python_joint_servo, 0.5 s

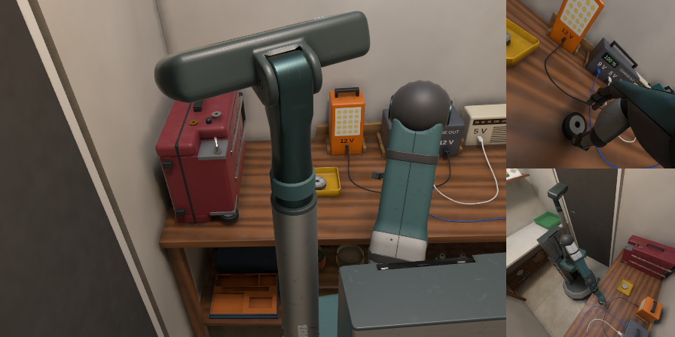R joints 23 21 126 -6 0, 527 -181 764, 3 -1 -100, 92 -39 3, 64, tips 15 7 125, 24 86 125, 6 86 125. Torso joints 462. Base. Camera -428 194 1643, 79 4 -61, -2 -99 -10
arm.servo_j([0.399, 0.371, 2.203, -0.112, -0.001])
arm.gripper.move(0.064)
arm.move_thumb(0.015, 0.007, 0.125)
arm.move_index(0.024, 0.086, 0.125)
arm.move_middle(0.006, 0.086, 0.125)
torso.move(0.462)
base.move(0.000, 0.000, 0.000)

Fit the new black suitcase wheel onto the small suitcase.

arm.servo_j([0.407, 0.399, 2.175, -0.080, -0.003])
arm.gripper.move(0.063)
